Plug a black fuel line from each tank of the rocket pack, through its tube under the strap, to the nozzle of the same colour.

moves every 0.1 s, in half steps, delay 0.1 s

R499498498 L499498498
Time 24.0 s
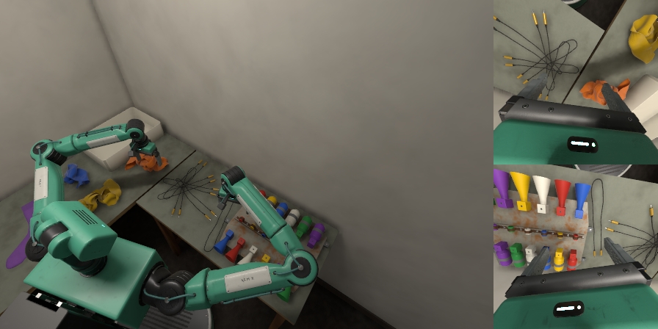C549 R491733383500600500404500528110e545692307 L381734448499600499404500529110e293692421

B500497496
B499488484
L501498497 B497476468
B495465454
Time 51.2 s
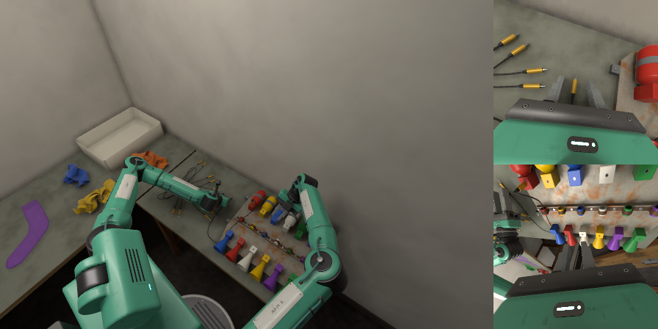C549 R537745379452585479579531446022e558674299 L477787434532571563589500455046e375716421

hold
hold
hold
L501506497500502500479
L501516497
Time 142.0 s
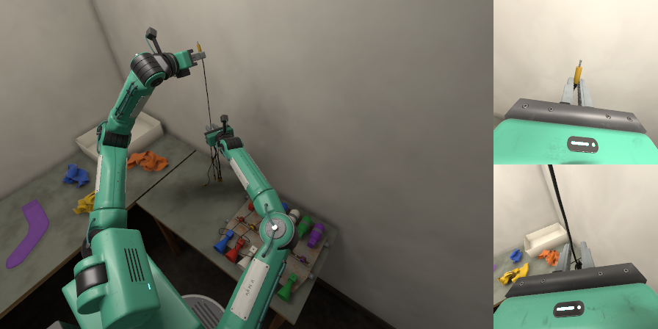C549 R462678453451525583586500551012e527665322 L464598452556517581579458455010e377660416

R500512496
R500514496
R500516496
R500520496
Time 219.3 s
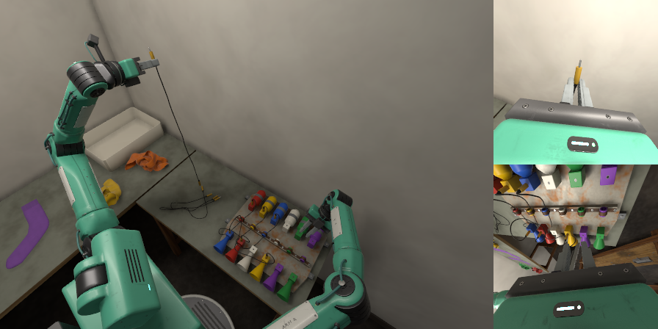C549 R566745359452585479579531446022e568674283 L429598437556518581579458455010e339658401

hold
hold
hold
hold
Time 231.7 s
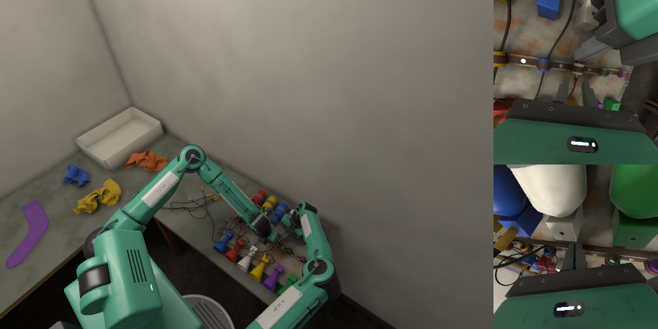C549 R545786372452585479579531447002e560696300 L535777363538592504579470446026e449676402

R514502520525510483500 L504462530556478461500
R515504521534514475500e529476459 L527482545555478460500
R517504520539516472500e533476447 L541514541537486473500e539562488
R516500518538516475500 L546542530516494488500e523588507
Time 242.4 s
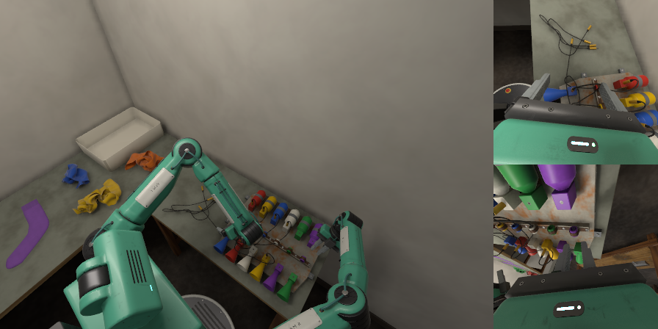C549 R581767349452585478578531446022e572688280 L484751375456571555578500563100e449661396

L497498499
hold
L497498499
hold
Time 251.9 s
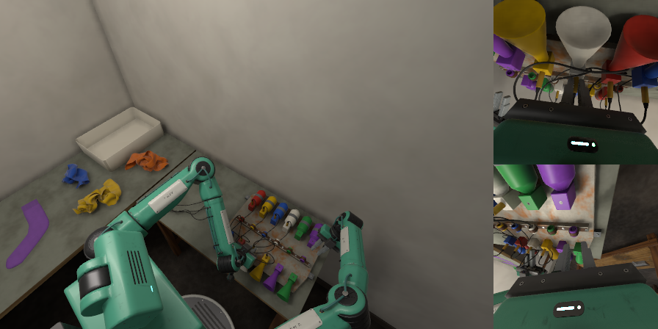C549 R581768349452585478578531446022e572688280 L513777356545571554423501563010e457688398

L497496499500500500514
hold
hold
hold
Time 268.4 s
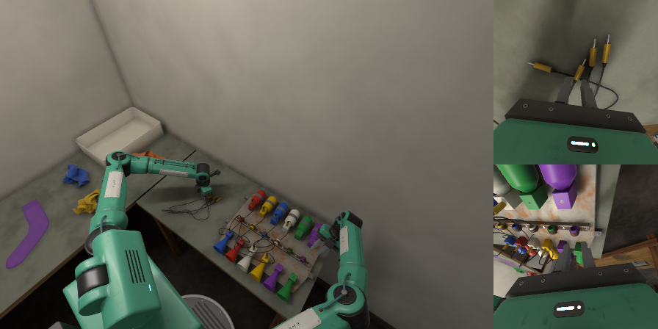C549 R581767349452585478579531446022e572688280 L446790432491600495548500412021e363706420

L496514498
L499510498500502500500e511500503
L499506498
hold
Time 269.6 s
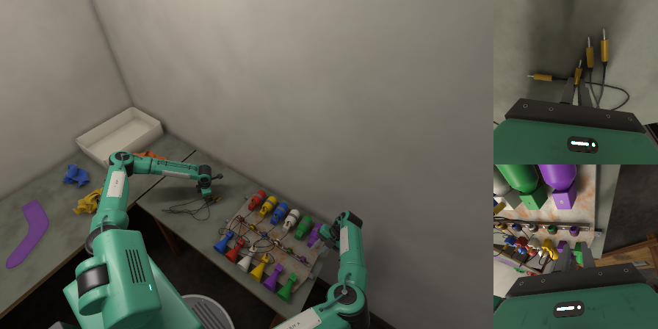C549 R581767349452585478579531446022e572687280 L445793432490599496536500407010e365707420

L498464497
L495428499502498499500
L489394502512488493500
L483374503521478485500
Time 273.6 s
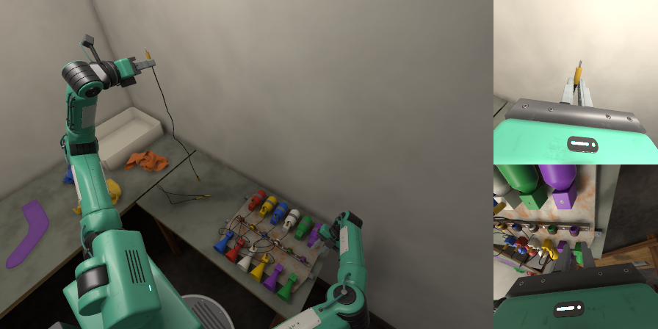C549 R580767349452585478579531446022e572688280 L426598437556518581579456456010e346664407

hold
hold
hold
hold
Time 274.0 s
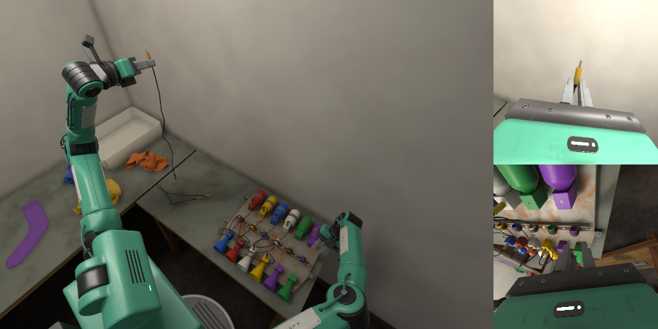C549 R580767349452585478579531446022e572688280 L426598437555518581579457456010e346664407

hold
hold
hold
hold
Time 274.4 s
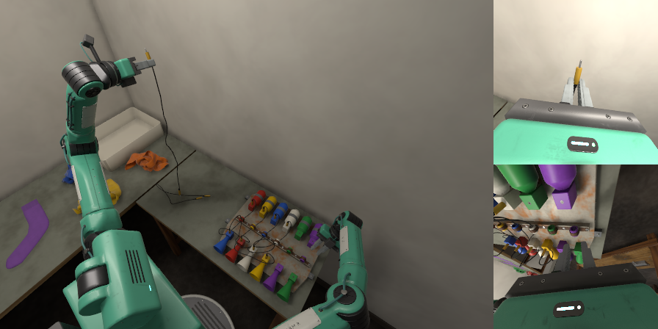C549 R580767349452585478579531446022e572688280 L426598437556518581579457456010e346664407

hold
hold
hold
hold
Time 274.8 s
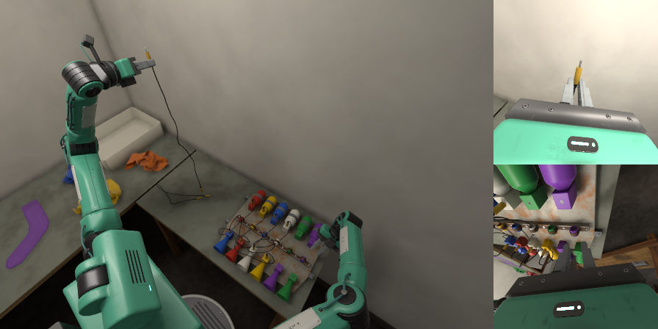C549 R580767349452585478579531446022e572688280 L426598437556518581579456456010e346664407

hold
hold
hold
hold
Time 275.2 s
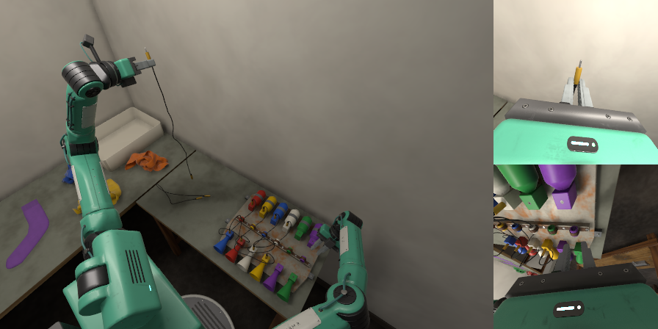C549 R580767349452585478579531446022e572688280 L426598437556518581579456456010e346664407

hold
hold
hold
hold
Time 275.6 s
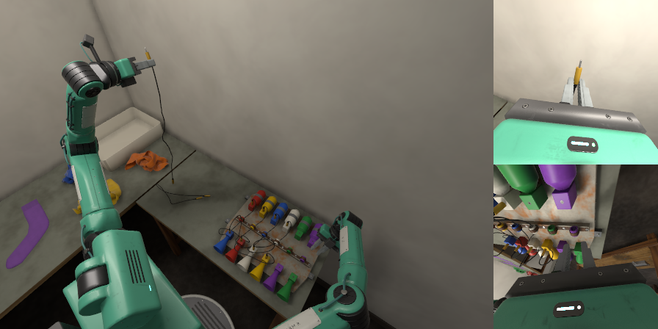C549 R580767349452585478579531446022e572688280 L426598437555518581579456456010e346664407

hold
hold
hold
hold
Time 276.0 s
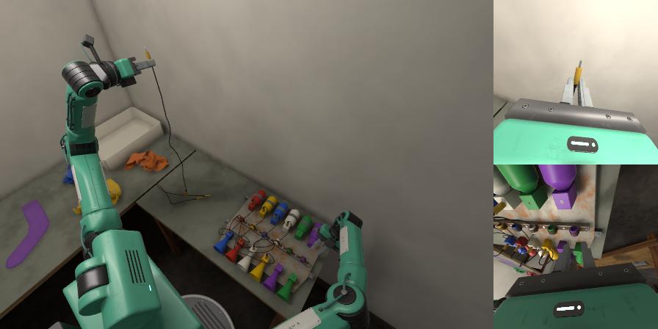C549 R580767349452585478579531446022e572688280 L426598437556518581579456456010e346664407

hold
hold
hold
hold
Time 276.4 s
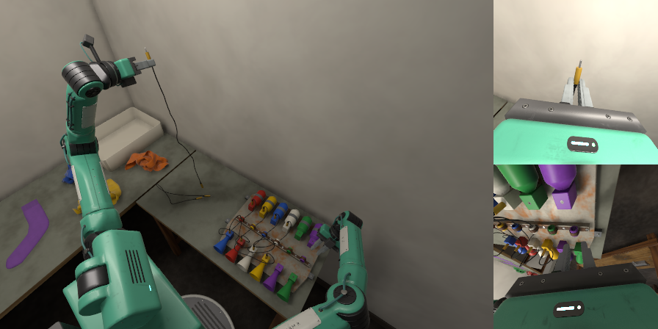C549 R580767349452585478579531446022e572688280 L426598437556518581579456456010e346664407

hold
hold
hold
hold
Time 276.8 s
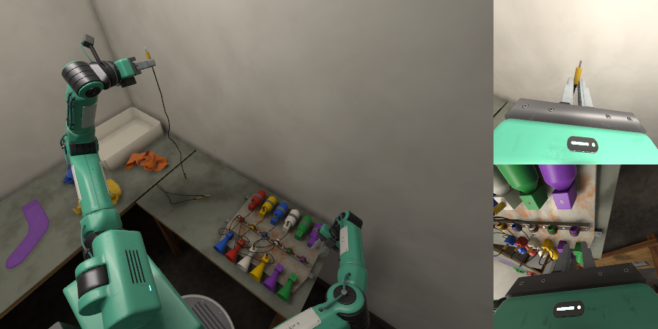C549 R580767349452585478579531446022e572688280 L426598437555518581579456456010e346664407

hold
hold
hold
hold
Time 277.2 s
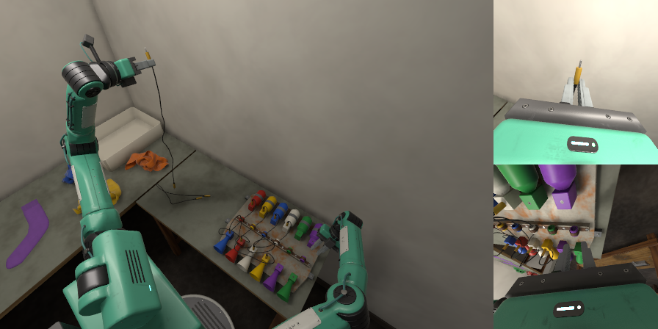C549 R580767349452585478579531446022e572688280 L426598437555518581579457456010e346664407

hold
hold
hold
hold
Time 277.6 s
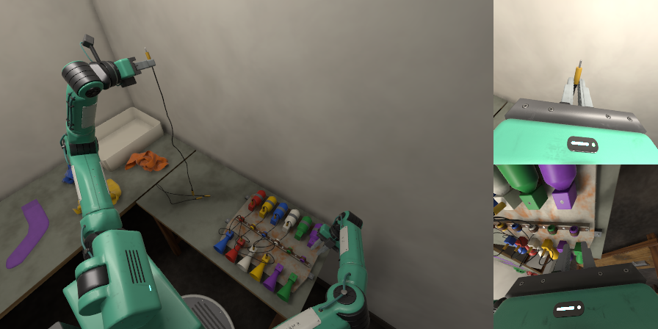C549 R580767349452585478579531446022e572688280 L426598437556518581579456456010e346664407

hold
hold
hold
hold
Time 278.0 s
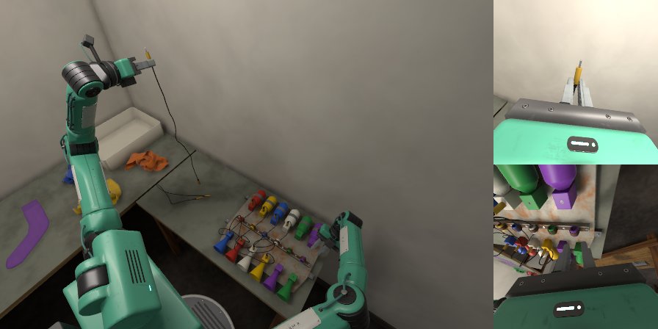C549 R580767349452585478579531446022e572688280 L426598437556518581579456456010e346664407

hold
hold
hold
hold
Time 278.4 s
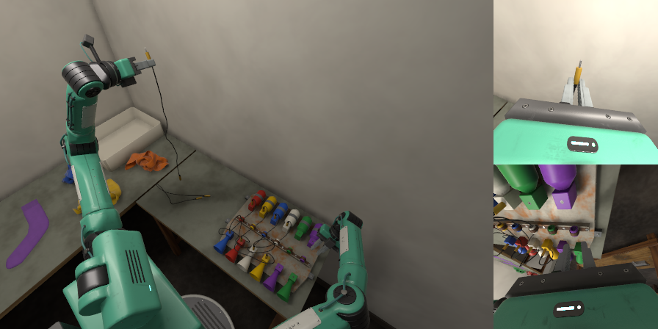C549 R580767349452585478579531446022e572688280 L426598437555518581579456456010e346664407

hold
hold
hold
hold
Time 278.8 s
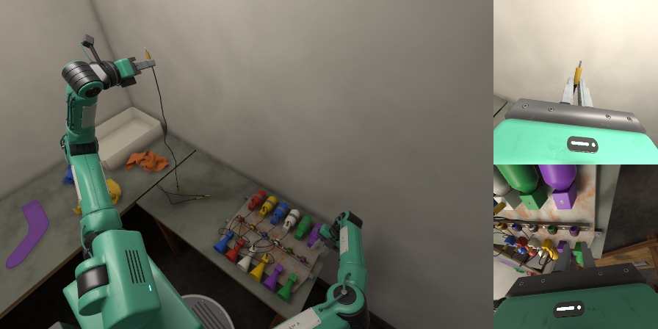C549 R580767349452585478579531446022e572688280 L426598437556518581579456456010e346664407

hold
hold
hold
hold
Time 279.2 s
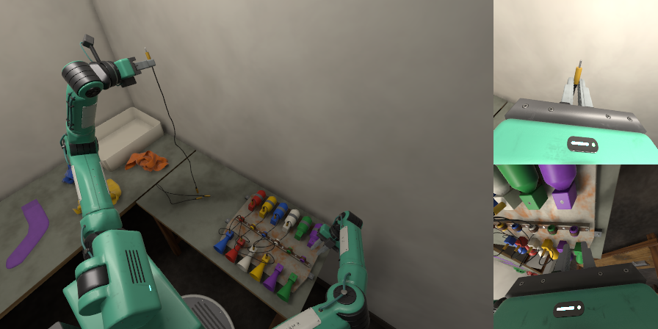C549 R580767349452585478579531446022e572688280 L426598437556518581579456456010e346664407

hold
hold
hold
hold
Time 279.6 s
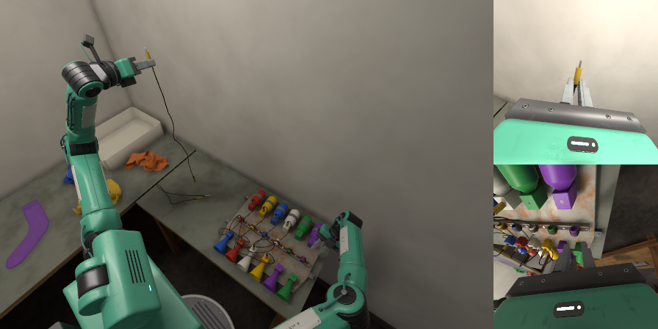C549 R580767349452585478579531446022e572688280 L426598437556518581579456456010e346664407

hold
hold
hold
hold
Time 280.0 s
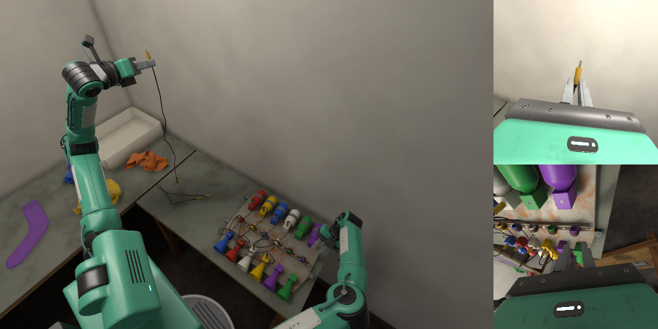C549 R580767349452585478579531446022e572688280 L426598437555518581579456456010e346664407

hold
hold
hold
hold
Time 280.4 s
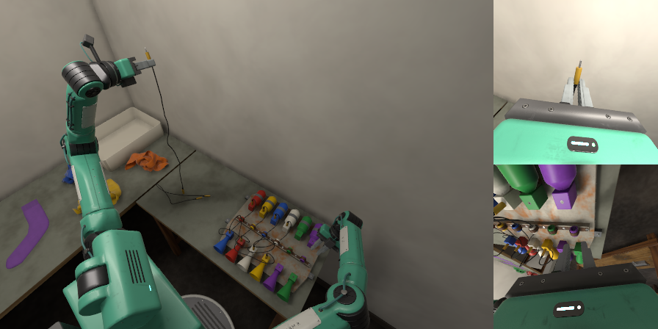C549 R580767349452585478579531446022e572688280 L426598437556518581579456456010e346664407

hold
hold
hold
hold
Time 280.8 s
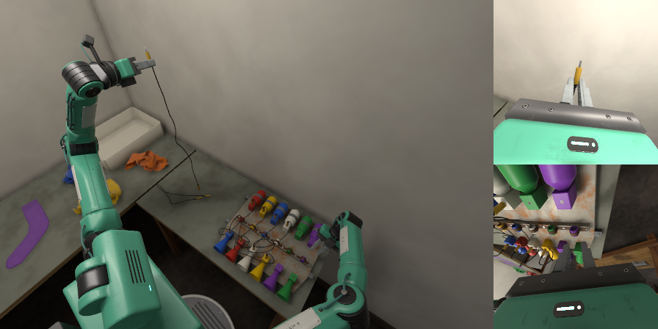C549 R580767349452585478579531446022e572688280 L426598437556518581579456456010e346664407

hold
hold
hold
hold
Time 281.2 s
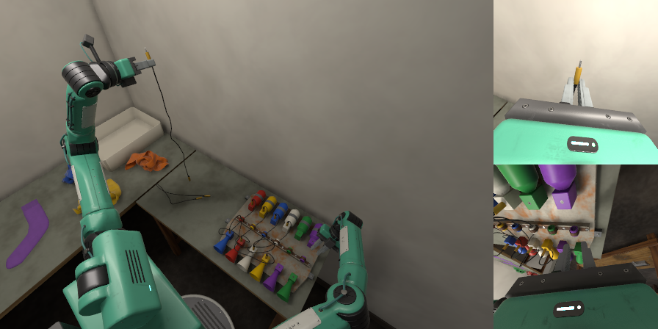C549 R580767349452585478579531446022e572688280 L426598437556518581579456456010e346664407

hold
hold
hold
hold
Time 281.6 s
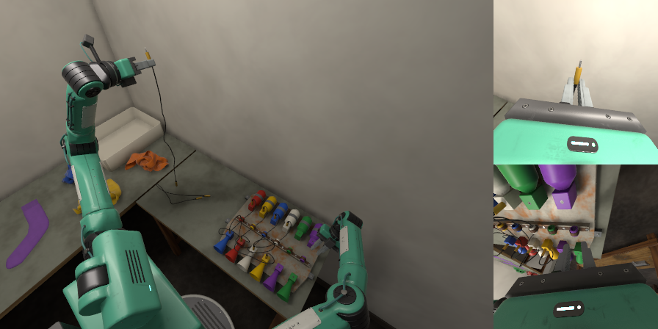C549 R580767349452585478579531446022e572688280 L426598437555518581579456456010e346664407

hold
hold
hold
hold
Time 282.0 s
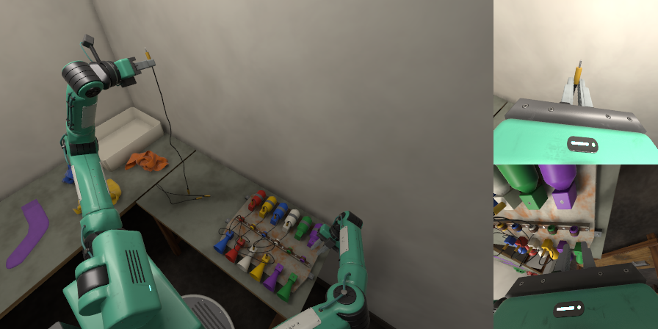C549 R580767349452585478579531446022e572688280 L426598437556518581579456456010e346664407

L513526483
L528556469e484522500
L541586456e479530501
L551600448e485530502
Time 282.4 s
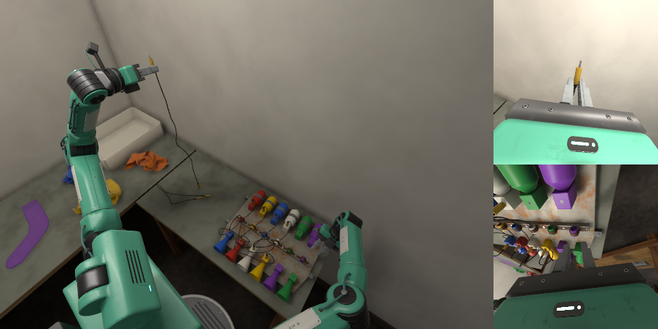C549 R581767349452585478579531446022e572688280 L429604434555518581579457456010e345667407

L557608444497502507500
L565610442494504513500
L573608442486508527500
L580606442482512539500
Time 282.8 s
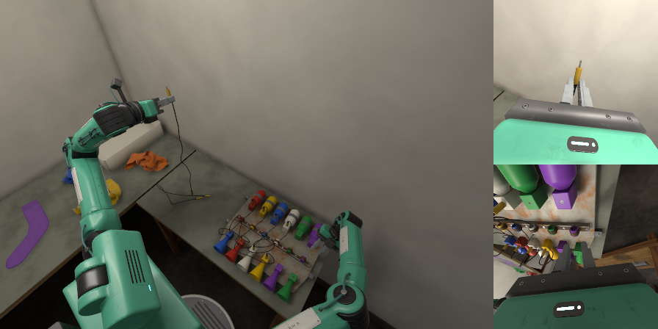C549 R580767349452585478579531446022e572688280 L440626423555522580580459456010e344671408

L586600441479516546500e573464521
L589598439479518546500e582462520
L589592439477520544500
L590592441476522542500
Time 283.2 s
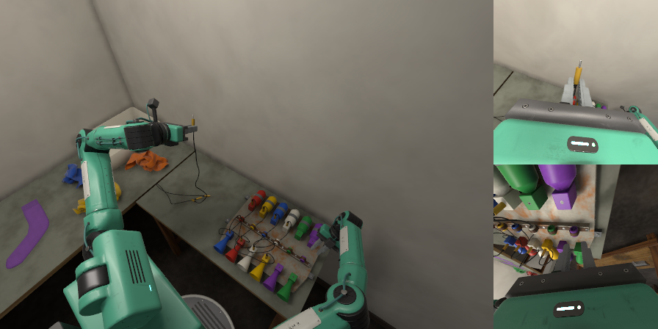C549 R581767349452585478579531446022e572688280 L458648412552549570585478452010e358665413

L591592442477524540500
L589590442478524537500
L589590442476526538500e604496510
L589590442475526536500
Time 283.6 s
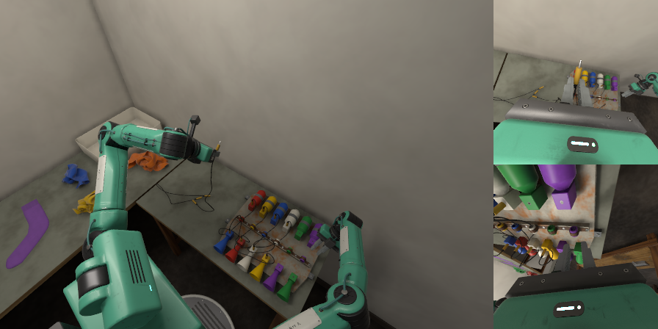C549 R581767349452585478579531446022e572688280 L478668400544574551580493441010e380661416

L586588441475528532500
L586590441474530530500
L585588444474530530500
L586590441473530528500
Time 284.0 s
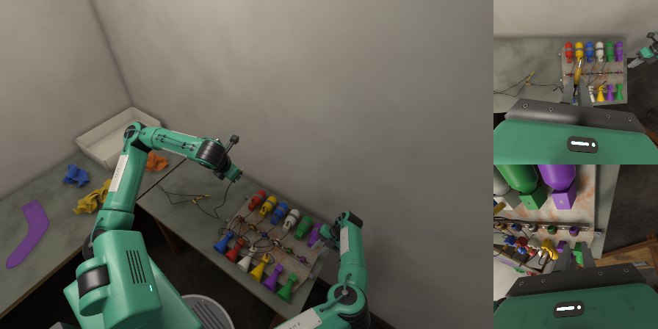C549 R581767349452585478579531446022e572688280 L497688388531591528567500426010e403664417

L586588441472530524500e606546485
L584586442471530522500e604552479
L581586441469530521500e603558473
L581588441469530521500
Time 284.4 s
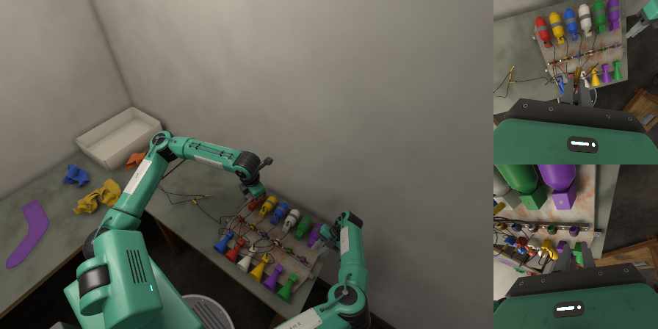C549 R581767349452585478579531446022e572687280 L515707376515599502550495413010e426673414

L582588443469532519500
L581586444467530515500
L576590445470526511500
L568598450477518509500e575568443
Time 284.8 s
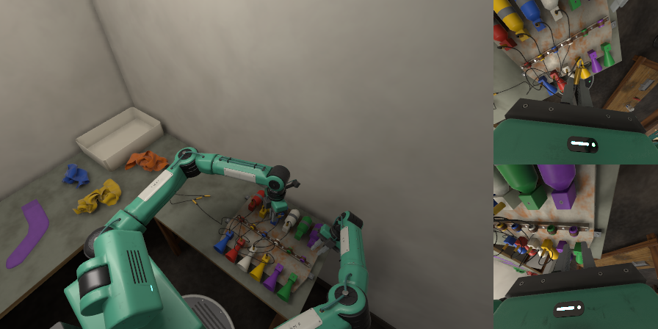C549 R581767349452585478579531446022e572687280 L533726364498597477531479407010e447688405

Re496506509 L550610456489510504500e557564451
L535618465e538564463
L518624473501500497500e524566474
R493498504500500500505 L512618477501494497500e514562480
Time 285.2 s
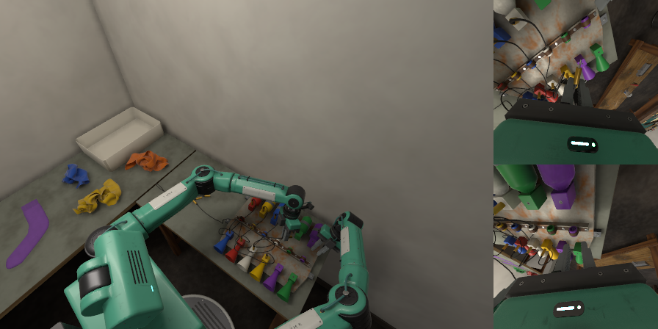C549 R581768349452585478578531446022e572687280 L545749354490594467524470408010e460702395

R481500523 L504594476501464497500
R466502544 L501568471499432498500
R451512558 L497552472499416498500
R442524558 L495548473500418500500e473528517
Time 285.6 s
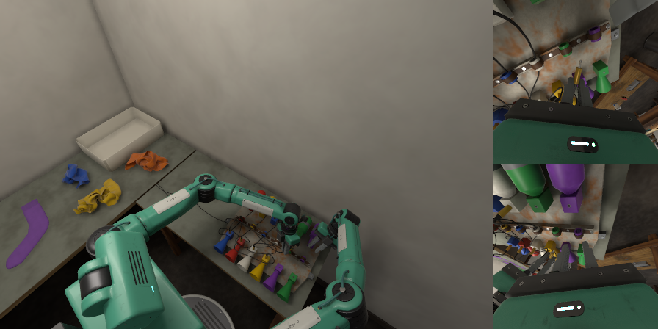C549 R578768354452585479578531446027e570689284 L548770349500594466546470416010e458713395

R440540543 L497540476500432500500e483516510
R444552527 L500528481500450500500e490514503
R456552508 L499514491500474500500e498506501
R471538499 L498502497e502500499
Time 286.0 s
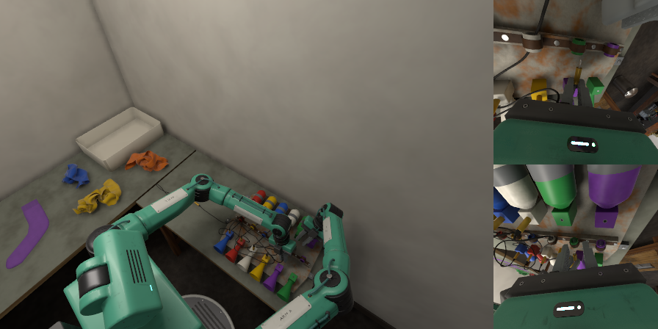C549 R566776363452585478579531446027e566694292 L547779344516594470580470448010e454718398

R485520495
R493504497
hold
hold
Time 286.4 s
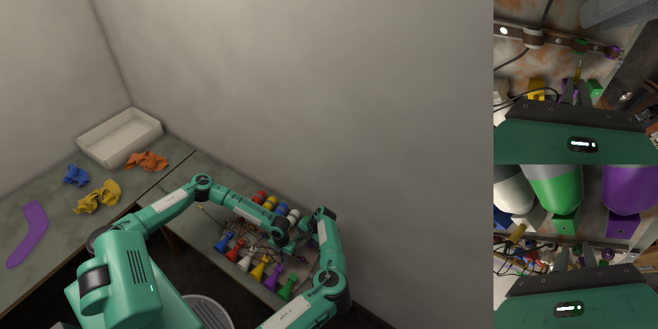C549 R562782363452585478578531446027e566696292 L547780343517594471582470451010e454717398

hold
hold
hold
L495498503
hold
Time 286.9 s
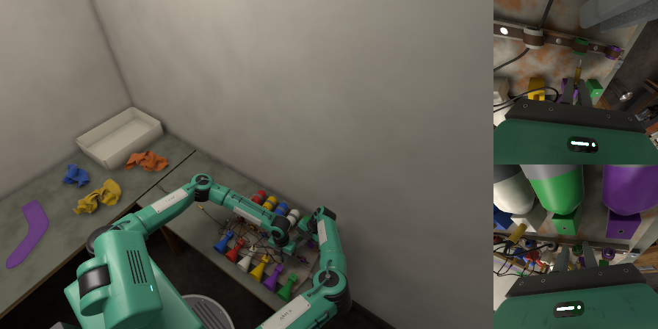C549 R562782363452585479578531446027e566696292 L547780343517594471582470451010e454717398

hold
L497498499
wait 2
R493502497 L498504501501500497500
R491508496500498500500 L500516500504500495500
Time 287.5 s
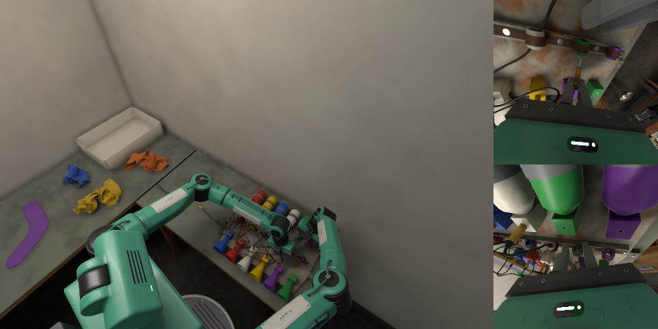C549 R562782363452585479578531446027e566696292 L547780344517594471582470451010e454717398

R490514495 L502522503508500493500
R487514494 L508520509511500491500
R486514492 L510512517512500493500
R488512491 L511508519512500493500
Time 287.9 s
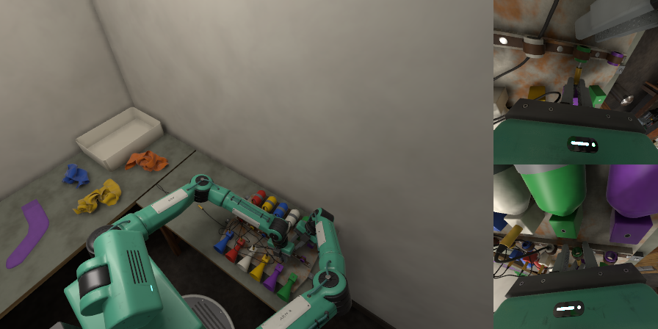C549 R560785362452585478579531447027e566697292 L548785346522595477580469449010e453719398

R491508494 L511502519508500493500
L511500519504500495500
L511498519
L510498517
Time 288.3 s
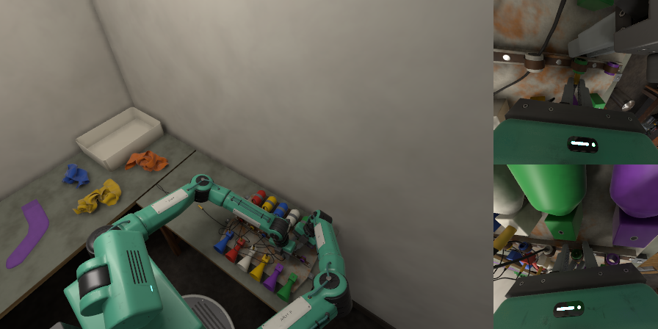C549 R559787361452585478579531447027e567698291 L551785350525595481579469447010e454718398

L507498512
L501498506
hold
R497498499500500500473
hold
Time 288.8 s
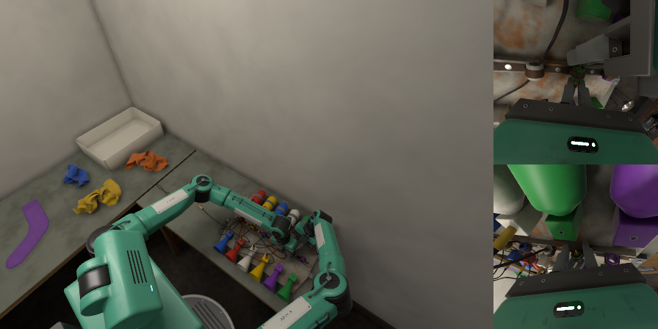C549 R559786361452585478579531447027e567698291 L553785352525595481579469447010e454718398

hold
hold
hold
hold
L497498499500500500516
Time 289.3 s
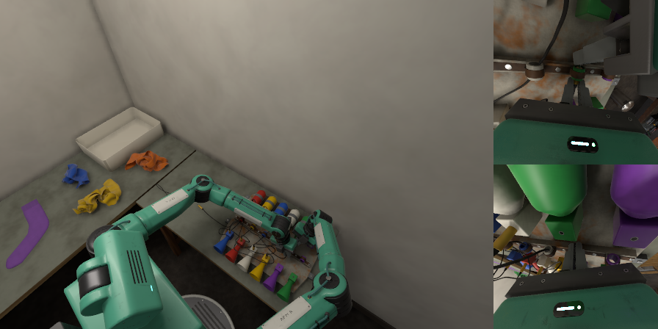C549 R559787361452585478579531447002e567698291 L553785352525595481579469447010e454718398

hold
hold
hold
L496492500503498498500
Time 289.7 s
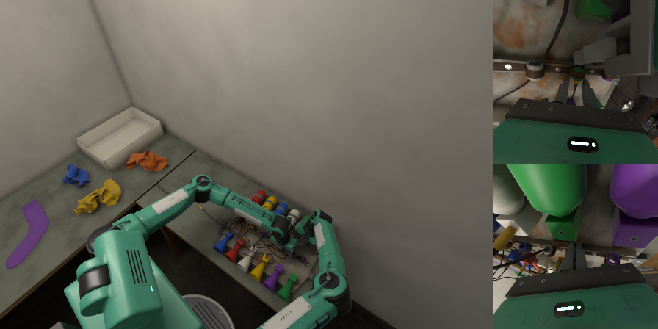C549 R559787361452585478579531447002e567698291 L553786352525595481579469447026e454718398

L488468503521492488500
R498498501501500497500 L480442505538486475500
R503498510506502494500 L476428507551482465500
R510498517513506490500 L480434514558478460500
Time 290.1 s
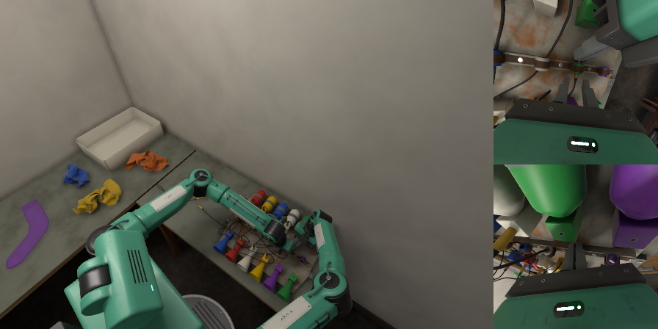C549 R559787362453585479579531447002e567698291 L550778353537593501579469447026e453712400

R515502521525510483500 L501454529561476458500
R514504520535514477500 L526480543556478461500
R516504518540516473500 L539518542536486474500
R514500520538514475500 L543544532514494489500e526530473
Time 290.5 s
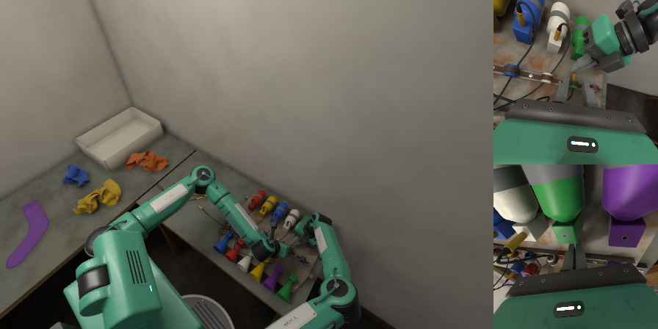C549 R562787366463593500579531447002e570693285 L552770360557570543578469446026e457704398

R512492521526510482500e514490468 L536554520
R510486517514506489500e507506489 L528544511
R503490510 L512524504
R499494503 L501506502
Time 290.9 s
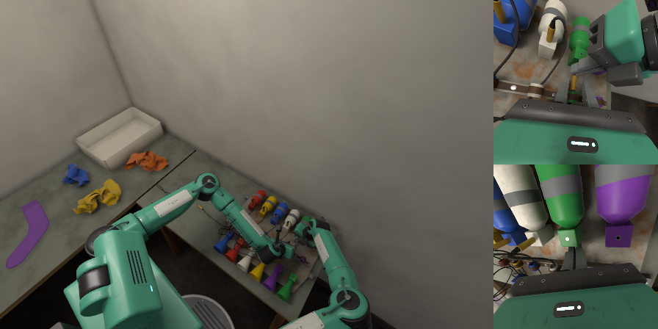C549 R565786370474595517579531447002e573690278 L560781364558567546579469447026e461709394

hold
hold
hold
L498500501
L502510503496500505500
